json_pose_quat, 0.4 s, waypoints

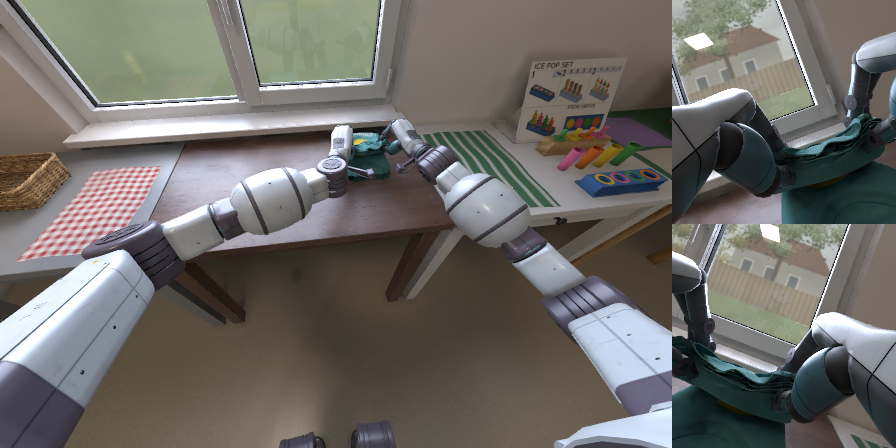R 924 -279 110, 68 28 -67, 70 0 71, 2, tips 22 40 154, 32 62 155, 7 62 155. L 915 -154 108, 68 -30 -67, -70 0 -71, 0, tips 21 -42 154, 28 -63 155, 6 -61 154. Base. Head -8 52. Camera 228 -11 562, 61 -9 -79, -14 -99 0
{"right": {"position": [0.924, -0.279, 0.110], "rotation": [0.177, 0.607, 0.685, 0.363], "gripper": 0.002, "thumb": [0.022, 0.040, 0.154], "index": [0.032, 0.062, 0.155], "middle": [0.007, 0.062, 0.155]}, "left": {"position": [0.915, -0.154, 0.108], "rotation": [0.170, -0.604, 0.686, -0.368], "gripper": 0.000, "thumb": [0.021, -0.042, 0.154], "index": [0.028, -0.063, 0.155], "middle": [0.006, -0.061, 0.154]}, "base": [0.000, 0.000, 0.000], "head": [-0.140, 0.906]}

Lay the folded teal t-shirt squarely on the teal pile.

{"right": {"position": [0.914, -0.278, 0.094], "rotation": [0.196, 0.597, 0.681, 0.376], "gripper": 0.000, "thumb": [0.025, 0.073, 0.141], "index": [0.028, 0.041, 0.145], "middle": [0.007, 0.053, 0.150]}, "left": {"position": [0.905, -0.154, 0.092], "rotation": [0.187, -0.595, 0.682, -0.382], "thumb": [0.025, -0.076, 0.141], "index": [0.029, -0.041, 0.145], "middle": [0.007, -0.051, 0.149]}, "head": [-0.141, 0.906]}
